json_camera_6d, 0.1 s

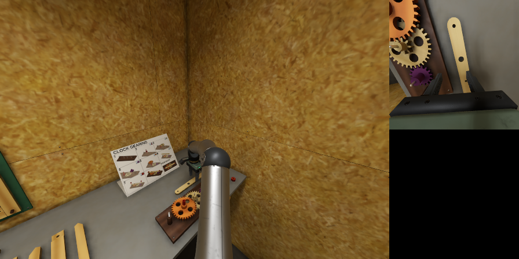R -5 316 870, 0 94 34, -59 -27 76, 58. Base. Camera 671, 0 -94 -34
{"arm": {"position": [-0.005, 0.316, 0.870], "rotation": [-0.804, 0.197, -0.561, -0.595, -0.273, 0.756], "gripper": 0.058}, "base": [0.000, 0.000, 0.000]}

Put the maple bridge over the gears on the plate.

{"arm": {"position": [0.004, 0.319, 0.912], "rotation": [-0.732, 0.232, -0.641, -0.682, -0.254, 0.686], "gripper": 0.058}, "base": [0.000, 0.000, 0.000]}
